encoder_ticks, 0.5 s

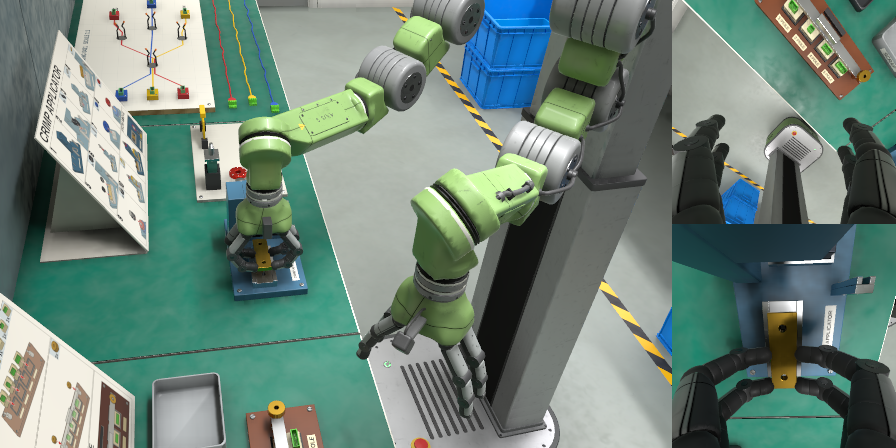R joints -31 18 28 48 142 114 -3, 516 67 846, 1 0 -100, -100 5 -1, 21, tips 18 -19 129, 18 18 129, -18 18 129, -18 -18 129. L joints 41 -20 84 50 119 149 -152, 386 462 997, 0 0 -100, 65 -76 0, 126, tips 18 74 147, 18 -74 147, -18 -74 147, -18 74 147. Torso joints 778. Base. Camera 682 970 1681, -24 -74 -62, -96 26 7
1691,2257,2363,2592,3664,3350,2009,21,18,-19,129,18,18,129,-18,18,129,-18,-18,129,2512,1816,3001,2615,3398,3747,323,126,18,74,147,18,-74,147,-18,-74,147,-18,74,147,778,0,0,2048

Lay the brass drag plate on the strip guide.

1694,2253,2365,2595,3663,3350,2008,6,18,-13,126,18,8,124,-18,9,125,-18,-8,124,2512,1816,3000,2615,3398,3747,323,126,18,74,147,18,-74,147,-18,-74,147,-18,74,147,778,0,0,2048
